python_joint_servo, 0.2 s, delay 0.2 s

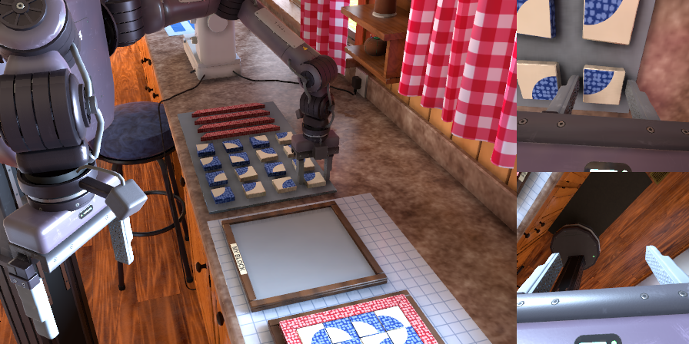R joints -21 140 24 101 -72 43 130, 468 -335 361, 0 0 -100, 0 -100 0, 110. L joints 91 72 -121 87 -60 2 57, 429 466 26, 0 0 -100, 75 66 0, 60. Torso joints 904. Base. Camera 826 -625 762, -39 76 -53, 90 44 -2
right.servo_j([-0.375, 2.447, 0.427, 1.771, -1.251, 0.752, 2.261])
right.gripper.move(0.110)
left.servo_j([1.588, 1.248, -2.120, 1.511, -1.039, 0.037, 0.991])
left.gripper.move(0.060)
torso.move(0.904)
base.move(0.000, 0.000, 0.000)

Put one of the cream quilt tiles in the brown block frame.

right.servo_j([-0.376, 2.448, 0.427, 1.770, -1.250, 0.753, 2.261])
left.servo_j([1.589, 1.246, -2.121, 1.515, -1.038, 0.027, 0.996])
left.gripper.move(0.043)
